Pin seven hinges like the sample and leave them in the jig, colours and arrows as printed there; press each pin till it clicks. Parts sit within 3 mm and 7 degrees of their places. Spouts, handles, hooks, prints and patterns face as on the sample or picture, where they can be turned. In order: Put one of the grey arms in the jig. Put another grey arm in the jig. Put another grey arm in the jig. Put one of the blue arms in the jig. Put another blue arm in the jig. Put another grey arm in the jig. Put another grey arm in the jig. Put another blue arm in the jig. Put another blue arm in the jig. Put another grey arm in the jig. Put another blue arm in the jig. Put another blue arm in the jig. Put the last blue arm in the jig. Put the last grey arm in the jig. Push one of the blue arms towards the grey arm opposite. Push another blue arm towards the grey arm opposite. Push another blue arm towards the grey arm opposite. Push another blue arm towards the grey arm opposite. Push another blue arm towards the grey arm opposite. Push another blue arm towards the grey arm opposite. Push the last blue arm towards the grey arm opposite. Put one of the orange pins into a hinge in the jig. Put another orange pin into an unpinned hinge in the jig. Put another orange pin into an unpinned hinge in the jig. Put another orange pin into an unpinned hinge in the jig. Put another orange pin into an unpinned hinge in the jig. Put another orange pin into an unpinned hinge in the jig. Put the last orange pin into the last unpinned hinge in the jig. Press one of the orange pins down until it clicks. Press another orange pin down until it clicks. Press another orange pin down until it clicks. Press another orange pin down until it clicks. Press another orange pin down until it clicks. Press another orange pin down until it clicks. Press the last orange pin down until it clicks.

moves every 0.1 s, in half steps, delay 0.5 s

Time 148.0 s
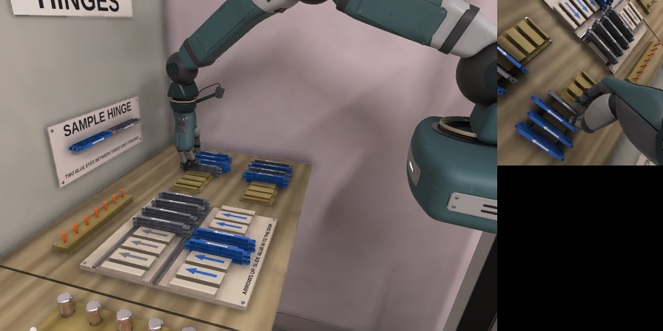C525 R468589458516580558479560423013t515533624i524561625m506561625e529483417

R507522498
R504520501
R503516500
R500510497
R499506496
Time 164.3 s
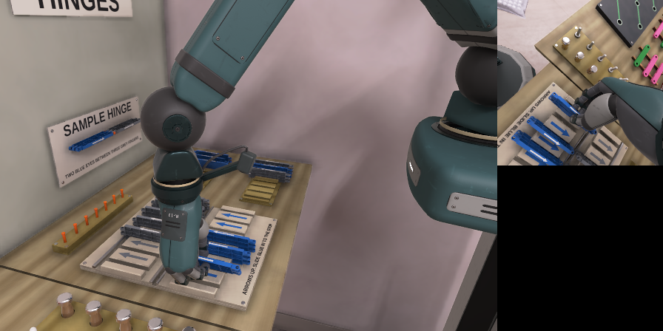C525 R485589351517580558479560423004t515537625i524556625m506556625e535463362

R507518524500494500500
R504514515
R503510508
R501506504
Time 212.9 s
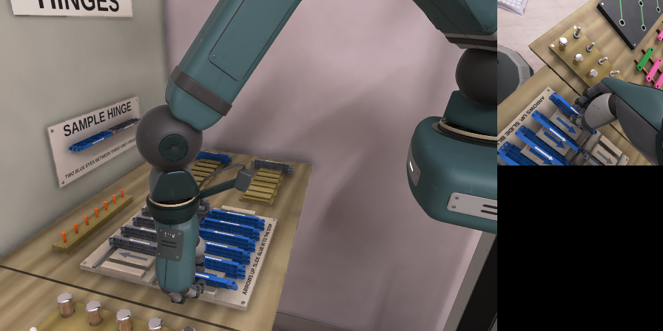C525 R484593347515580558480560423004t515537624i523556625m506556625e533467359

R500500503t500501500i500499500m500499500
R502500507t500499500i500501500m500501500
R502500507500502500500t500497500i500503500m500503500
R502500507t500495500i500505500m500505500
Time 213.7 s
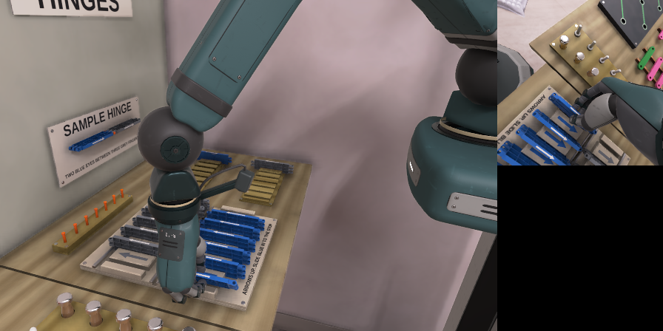C525 R484593348515580558480560423006t515536625i524557625m506557626e533467359

R502500507i500501500
hold
hold
hold
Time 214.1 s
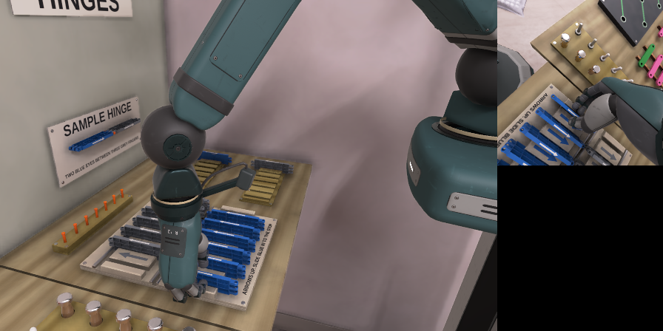C525 R485594349516580558479560423016t515531624i524561625m506562625e533466360

R499494496t500503499i500499500m500498499
R498484493t501508498i499497499m500496499
R498476493t500503500i500499500m500499500
R499472499t501507498i500497499m500497499
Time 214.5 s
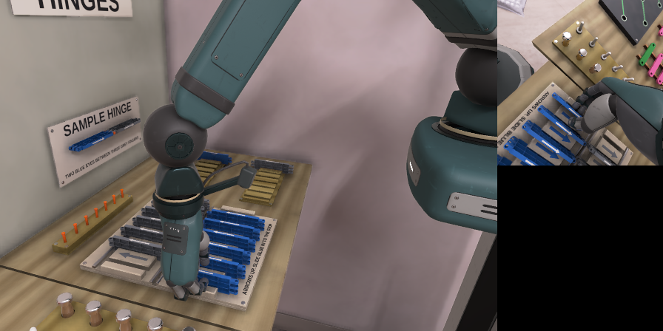C525 R485594350516580558479560423017t515531624i524562625m506563625e533466361

R496474524500502500500t500496501i501501501m500501501
R495478554
R493488585500502500500
R490494602500502500500
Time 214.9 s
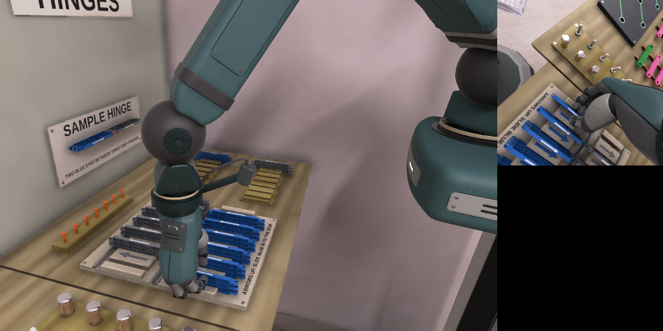C525 R485591349516580558479560423010t516536623i523561625m506560625e534465360

R490498610500504500500
R489498612500504500500
R489500612
R489500612500502500500
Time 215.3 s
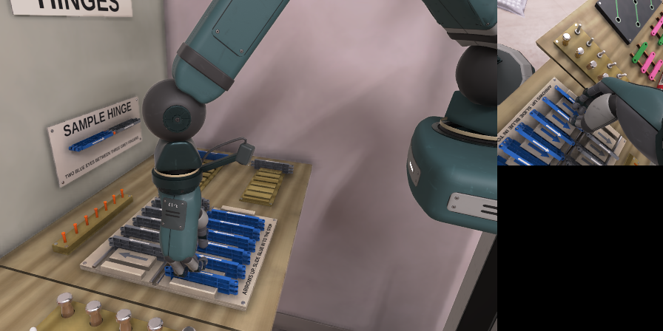C525 R484586356516580558478560423013t516534624i524561626m506561626e535462364

R489500612500504500500
R489500612
R490500610500502500500
R490500610500502500500
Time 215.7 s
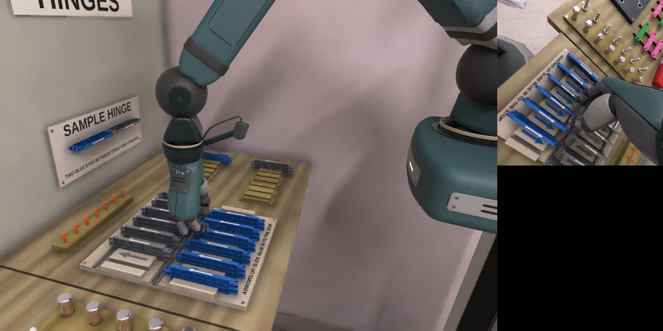C525 R482586380518580557476560424014t515532624i524561626m506561626e535460376

R490500610
R489498612
R490500610
R490500610
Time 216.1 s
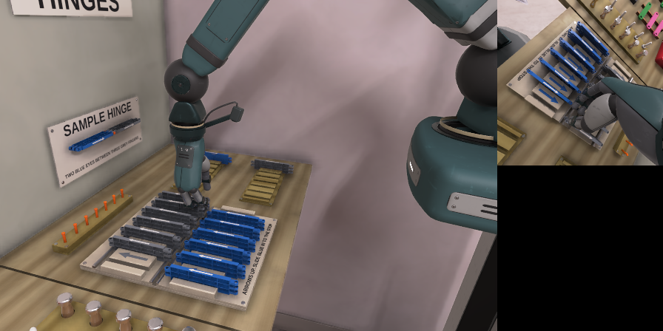C525 R480586404519580557475560424014t515532624i524561626m506561626e533461388

R490500610500498500500
R489498612
R489500612500496500500
R490500610500496500500
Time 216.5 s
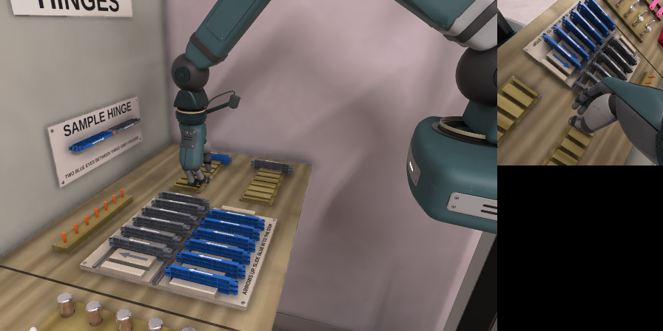C525 R478586427519580557474560425014t515532624i524561626m506561626e533465400

R490502610501496501500
R490504605501494501500
R493510582
R495516557500496500500
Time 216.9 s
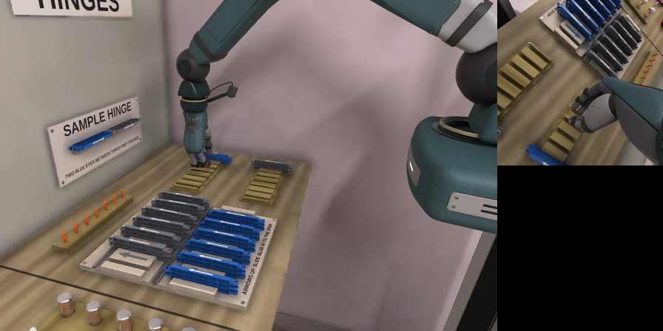C525 R476586451519580557475560424014t515532624i524561626m506561626e533471412

R498514531
R499506513
hold
R500500500
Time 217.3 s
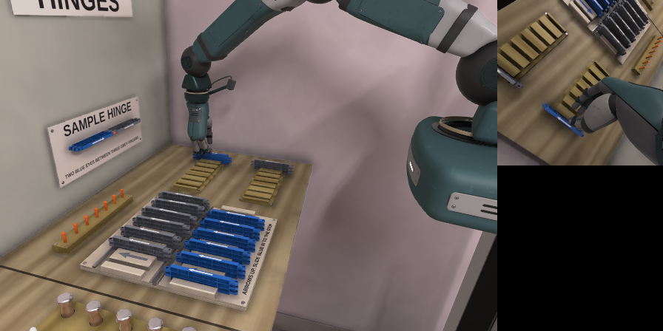C525 R474587474517580558478560423014t515532624i524561626m506561626e533482424

hold
hold
hold
R507510496
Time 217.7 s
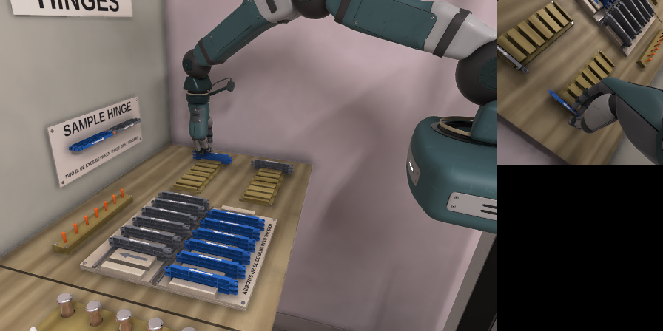C525 R474589479516580558479560423014t515532624i524561626m506561626e532489428

R514522494
R513526496
R507522498
R503520500
R501516501
R500510500
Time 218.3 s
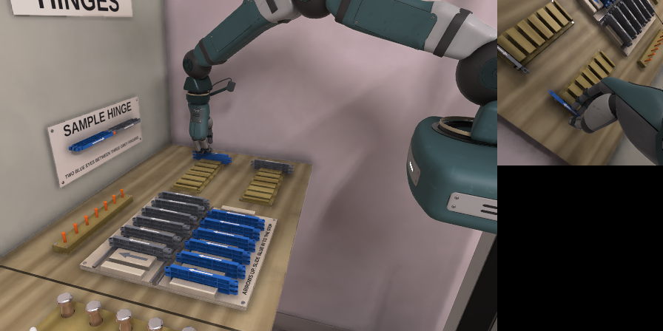C525 R474590479516580558479560423014t515532624i524561626m506561626e532488428

R499506496
R498502490
R498502487
Ri500501500
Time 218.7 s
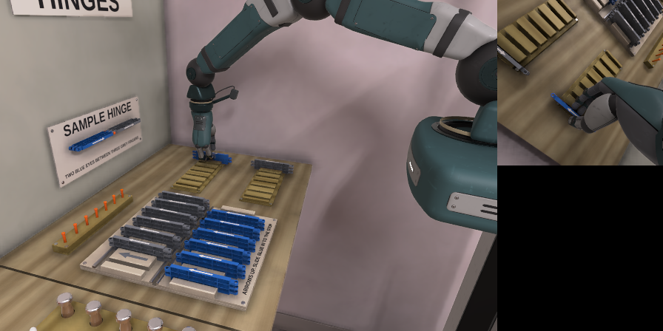C525 R476595479516580558479560423014t515532624i524561626m506561626e532490428

R499502496
Rm500503500
Rm500504500
Rt500505500i500495500m500498501
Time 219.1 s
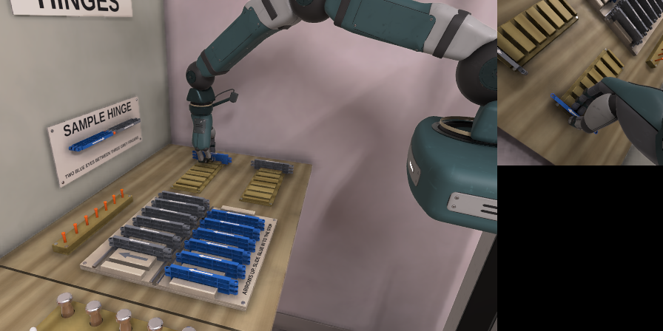C525 R476596478516580558479560423013t515532624i524560625m506560625e532490428

R500504500
R500506503t500505500i500494500m500497501
R501504504t499500500i500494500m500495500
Rt500502499i500499500m501500500
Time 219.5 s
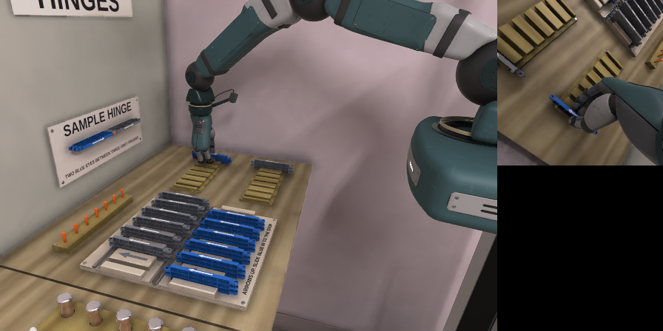C525 R476596477516580558479560423013t515532624i524561625m506558625e532490428

Rt500507498i499499499m500499499
Rt501509498
Ri499498499m500498499
Ri499497499
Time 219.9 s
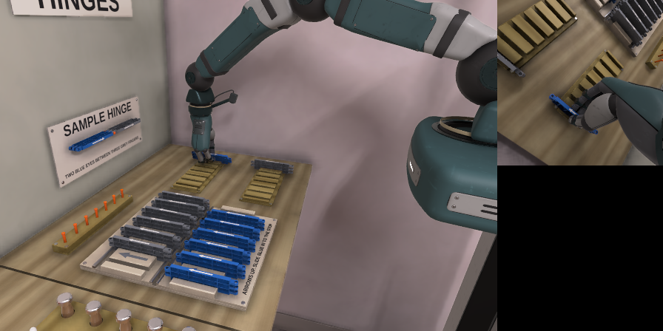C525 R476597477516580558479560423006t515535625i524556626m506556625e532490428

hold
hold
R499498499
R499494496
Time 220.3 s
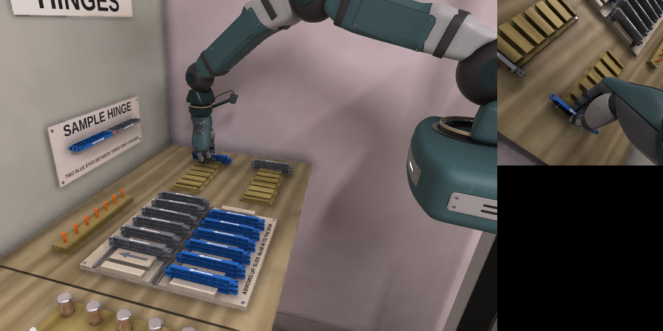C525 R476597477516580558479560423005t515536625i524556626m506556625e532490428

R498488493
R498484493
R498478493
R498472493500502500500
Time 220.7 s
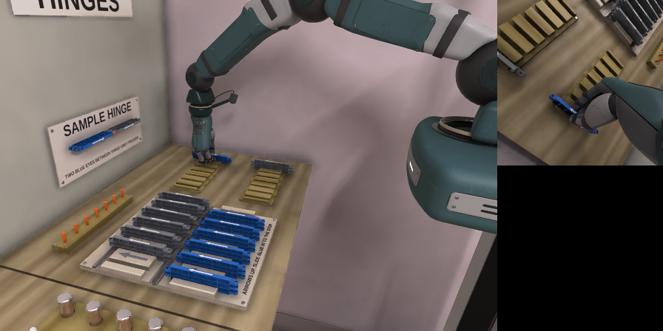C525 R476597477516580558479560423004t515536625i524556626m507556625e532490428

R501458487500514500500
R507448479500530500500
R512456464500552500500
R516472455500572500500
